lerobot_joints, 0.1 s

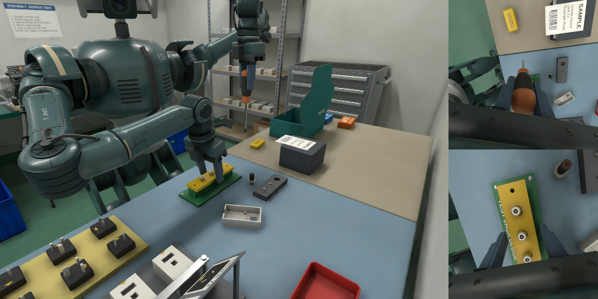R joints 73 21 -82 113 -104 85 -1, 351 21 46, -1 22 -98, 100 1 -1, 56. L joints 137 57 -107 123 -57 96 134, 326 219 266, 0 -1 -100, 94 -34 0, 29. Torso joints 345. Base. Camera 775 -405 413, -59 68 -43, 76 65 -1
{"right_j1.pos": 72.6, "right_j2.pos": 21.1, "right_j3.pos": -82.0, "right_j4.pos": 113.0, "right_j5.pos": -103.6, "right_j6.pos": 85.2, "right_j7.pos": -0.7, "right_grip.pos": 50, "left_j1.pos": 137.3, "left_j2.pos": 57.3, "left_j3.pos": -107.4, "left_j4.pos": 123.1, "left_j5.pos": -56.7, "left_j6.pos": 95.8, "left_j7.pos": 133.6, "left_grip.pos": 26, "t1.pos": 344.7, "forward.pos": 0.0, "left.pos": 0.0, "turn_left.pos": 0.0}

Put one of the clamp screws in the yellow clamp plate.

{"right_j1.pos": 73.0, "right_j2.pos": 21.1, "right_j3.pos": -81.5, "right_j4.pos": 113.2, "right_j5.pos": -103.0, "right_j6.pos": 85.5, "right_j7.pos": -0.5, "right_grip.pos": 50, "left_j1.pos": 137.3, "left_j2.pos": 57.3, "left_j3.pos": -107.4, "left_j4.pos": 123.1, "left_j5.pos": -56.7, "left_j6.pos": 95.8, "left_j7.pos": 133.6, "left_grip.pos": 0, "t1.pos": 344.8, "forward.pos": -0.2, "left.pos": -0.1, "turn_left.pos": 0.0}
